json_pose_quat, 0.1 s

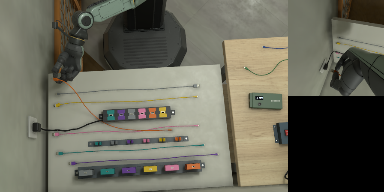R 464 -390 1047, 83 -46 31, 35 1 -94, 1, tips 23 42 128, 25 71 131, 8 54 77, -14 51 68. Base. Camera 797 -62 2269, -20 2 -98, 6 100 0
{"arm": {"position": [0.464, -0.390, 1.047], "rotation": [0.470, -0.252, 0.532, -0.658], "gripper": 0.001, "thumb": [0.023, 0.042, 0.128], "index": [0.025, 0.071, 0.131], "middle": [0.008, 0.054, 0.077], "ring": [-0.014, 0.051, 0.068]}, "base": [0.000, 0.000, 0.000]}

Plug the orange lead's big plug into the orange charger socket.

{"arm": {"position": [0.457, -0.389, 1.082], "rotation": [0.500, -0.252, 0.449, -0.697], "gripper": 0.000, "thumb": [0.023, 0.049, 0.125], "index": [0.026, 0.064, 0.127], "middle": [0.008, 0.054, 0.076]}}
